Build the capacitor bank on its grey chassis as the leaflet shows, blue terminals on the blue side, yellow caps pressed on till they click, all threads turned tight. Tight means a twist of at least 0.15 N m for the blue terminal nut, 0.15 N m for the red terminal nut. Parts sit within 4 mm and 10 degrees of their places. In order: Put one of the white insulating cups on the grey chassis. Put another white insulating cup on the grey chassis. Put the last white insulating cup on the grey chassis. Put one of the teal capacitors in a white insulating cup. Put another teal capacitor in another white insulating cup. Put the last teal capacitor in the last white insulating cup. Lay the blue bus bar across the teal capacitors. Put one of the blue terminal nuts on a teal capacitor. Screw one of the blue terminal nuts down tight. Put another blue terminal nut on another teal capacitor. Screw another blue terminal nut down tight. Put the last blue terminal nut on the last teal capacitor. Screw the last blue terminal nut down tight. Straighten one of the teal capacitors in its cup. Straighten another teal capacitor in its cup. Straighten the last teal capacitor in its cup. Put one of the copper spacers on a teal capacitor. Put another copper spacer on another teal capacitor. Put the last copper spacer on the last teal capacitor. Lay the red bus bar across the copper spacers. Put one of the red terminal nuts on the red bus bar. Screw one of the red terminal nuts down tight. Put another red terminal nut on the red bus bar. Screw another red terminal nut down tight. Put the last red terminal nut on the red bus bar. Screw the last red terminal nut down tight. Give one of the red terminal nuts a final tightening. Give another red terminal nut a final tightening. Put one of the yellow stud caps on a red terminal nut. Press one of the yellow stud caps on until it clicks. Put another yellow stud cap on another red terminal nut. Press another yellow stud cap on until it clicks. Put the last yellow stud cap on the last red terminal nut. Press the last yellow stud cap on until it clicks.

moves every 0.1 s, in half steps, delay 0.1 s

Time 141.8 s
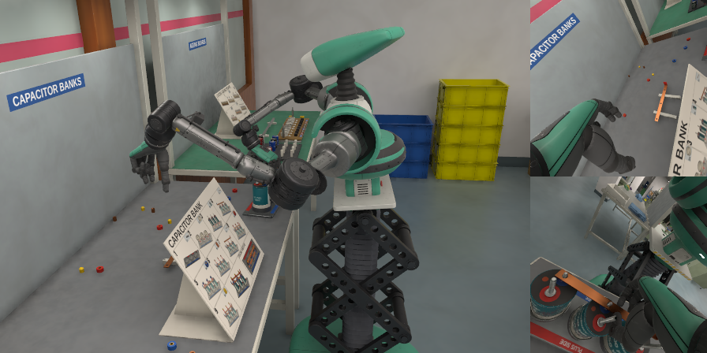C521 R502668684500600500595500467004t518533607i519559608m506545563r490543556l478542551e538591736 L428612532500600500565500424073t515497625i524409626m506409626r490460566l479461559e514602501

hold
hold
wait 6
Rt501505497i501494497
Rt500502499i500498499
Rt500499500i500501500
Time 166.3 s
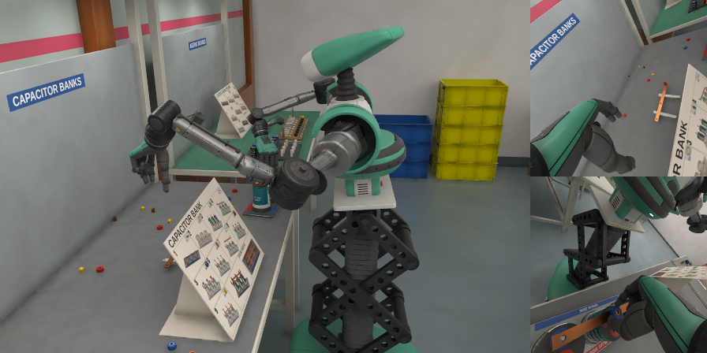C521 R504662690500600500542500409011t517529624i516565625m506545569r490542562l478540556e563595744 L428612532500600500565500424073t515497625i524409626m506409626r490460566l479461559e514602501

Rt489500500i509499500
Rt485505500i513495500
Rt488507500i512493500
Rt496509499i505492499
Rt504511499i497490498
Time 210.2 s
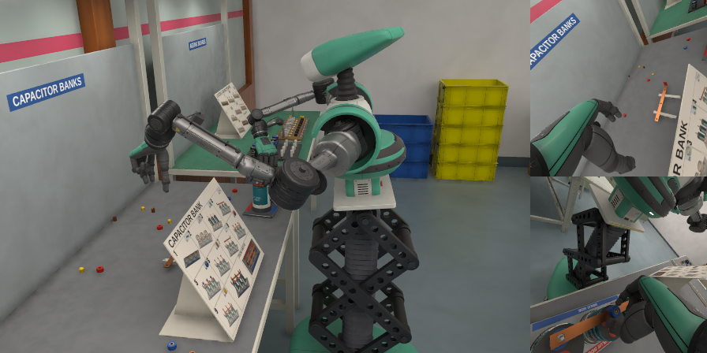C521 R503663689500600500542500409015t515526624i515568625m506544571r490541564l478539558e562595744 L428612532500600500565500424073t515497625i524409626m506409626r490460566l479461559e514602501

Rt500499500m500500502r500500502
Ri500501500r500499501l500500501
Rm500500501r500499501
R500498500m500499501
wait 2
R500496500
R500474500
R500448500t500497500i500503500
R496434501
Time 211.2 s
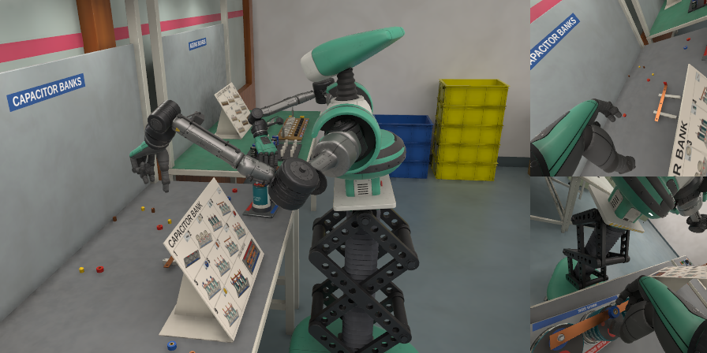C521 R503661689500600500542500409016t515525624i515569625m506543574r490540566l479539560e562595744 L428612532500600500565500424073t515497625i524409626m506409626r490460566l479461559e514602501

R487436503
R461458507
R435488513
R412520517e416484481
R403540519
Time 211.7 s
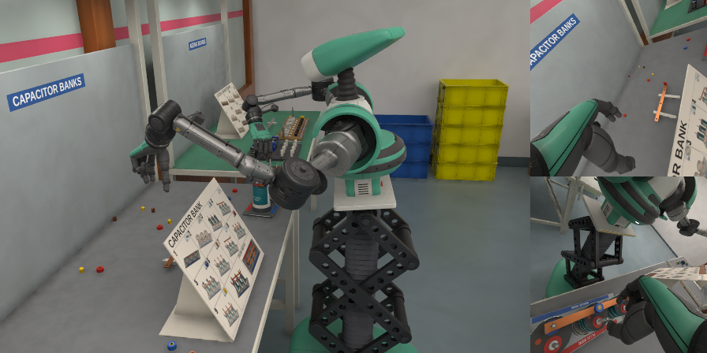C521 R496649690500600500541500409020t515522624i515572625m506543574r490540566l479539560e558592743 L428612532500600500565500424073t515497625i524409626m506409626r490460566l479461559e514602501

R400552518
R406562519
R412572517
R421580514e420528455
R431586514e429534453
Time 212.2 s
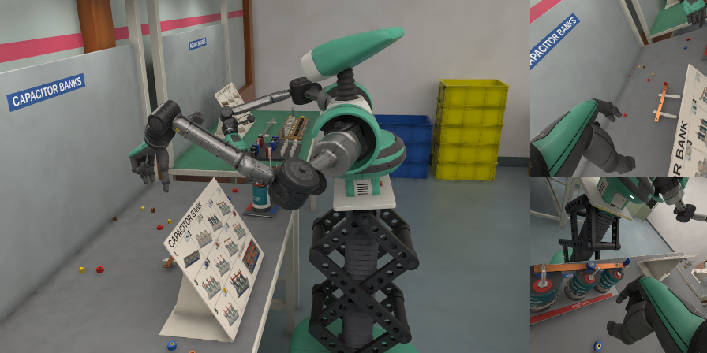C521 R472663695501600500542499409020t515522624i515572625m506543574r490540566l479539560e535594735 L428612532500600500565500424073t515497625i524409626m506409626r490460566l479461559e514602501

R441586513e439540452
R458576509e452540459
R474558506
R490532503
hold
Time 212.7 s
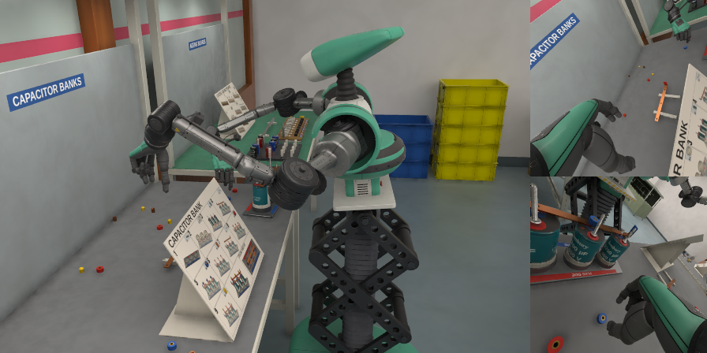C521 R459682697501600500542499409020t515522624i515572625m506543574r490540566l479539560e521603723 L428612532500600500565500424073t515497625i524409626m506409626r490460566l479461559e514602501

R500500500
hold
R500502500
R501514502
R504528505
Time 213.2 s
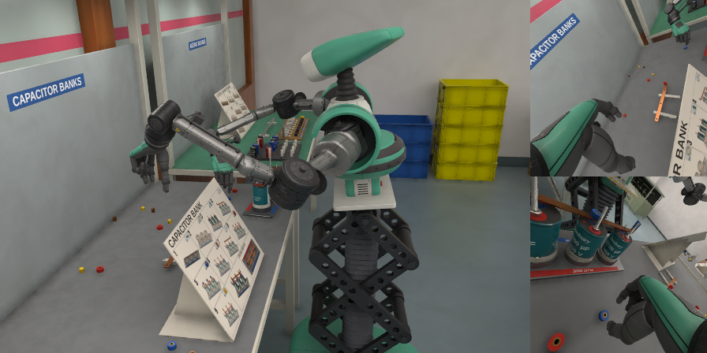C521 R458684698500600500542500409020t515522624i515572625m506543574r490540566l479539560e520604723 L428612532500600500565500424073t515497625i524409626m506409626r490460566l479461559e514602501

R504536505
R503536503
R501534502
R501530502
hold
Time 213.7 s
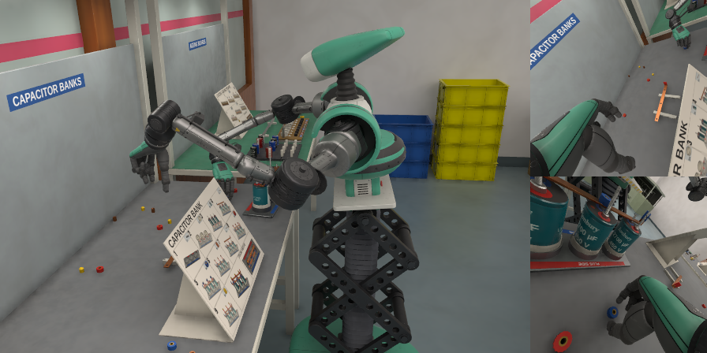C521 R459693698500600500542500409020t515522624i515572625m506543574r490540566l479539560e519610721 L428612532500600500565500424073t515497625i524409626m506409626r490460566l479461559e514602501

R500504500
hold
R500500500t500505500i500495500
hold
Rt500505500i500495500
Rt500504500i500495500
